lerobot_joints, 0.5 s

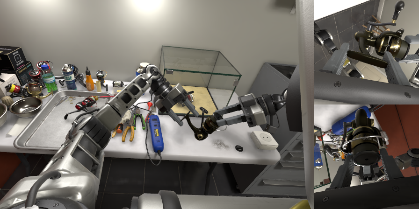R joints 75 62 -79 110 -61 46 -43, 443 -111 231, 15 80 -58, -97 22 6, 47. L joints 59 14 -46 64 -80 94 -156, 476 -13 189, -37 -72 -59, -13 -59 80, 63. Torso joints 378. Camera 36 144 579, 79 -7 -61, -1 -100 10
{"right_j1.pos": 74.7, "right_j2.pos": 62.1, "right_j3.pos": -79.1, "right_j4.pos": 110.1, "right_j5.pos": -60.6, "right_j6.pos": 46.0, "right_j7.pos": -43.5, "right_grip.pos": 43, "left_j1.pos": 59.4, "left_j2.pos": 13.7, "left_j3.pos": -46.1, "left_j4.pos": 64.3, "left_j5.pos": -79.6, "left_j6.pos": 93.8, "left_j7.pos": -156.2, "left_grip.pos": 57, "t1.pos": 378.1}

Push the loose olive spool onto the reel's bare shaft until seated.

{"right_j1.pos": 73.2, "right_j2.pos": 60.8, "right_j3.pos": -80.0, "right_j4.pos": 109.7, "right_j5.pos": -62.2, "right_j6.pos": 44.0, "right_j7.pos": -43.7, "right_grip.pos": 34, "left_j1.pos": 59.3, "left_j2.pos": 13.7, "left_j3.pos": -45.9, "left_j4.pos": 64.3, "left_j5.pos": -79.4, "left_j6.pos": 93.8, "left_j7.pos": -156.3, "left_grip.pos": 48, "t1.pos": 378.3}
